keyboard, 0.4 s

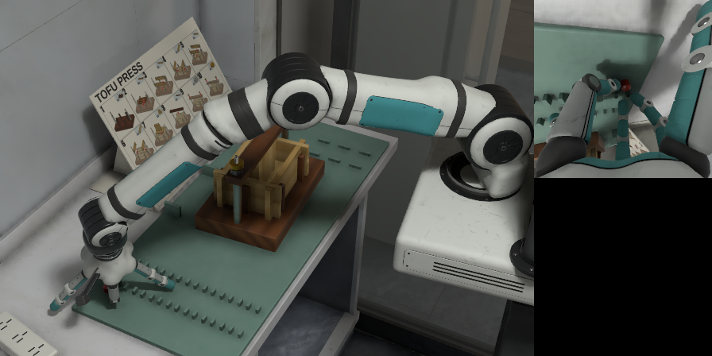R -305 1162 1171, -10 93 36, -24 -37 90, 25, tips 0 -20 146, 113 -36 129, 12 16 147, -12 17 146, -111 -36 131. Base. Camera 1960, 0 61 79, 100 0 0

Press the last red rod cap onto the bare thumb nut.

> a15 f1 w14 x1
